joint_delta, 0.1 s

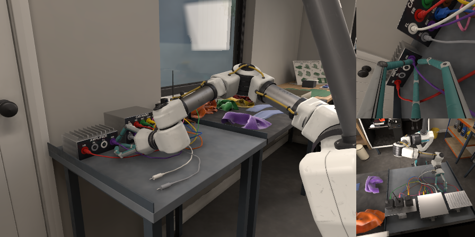R joints 134 18 -107 107 -147 80 102, 812 34 29, 95 0 -31, -31 0 -95, 16, tips 0 -16 199, 12 6 199, -10 8 199. Torso joints 98. Base. Camera 87 522 357, 64 -72 -26, -75 -66 0

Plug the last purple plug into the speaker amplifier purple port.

R499499500506498506504506t500500500i503503500m496501500 B500500500
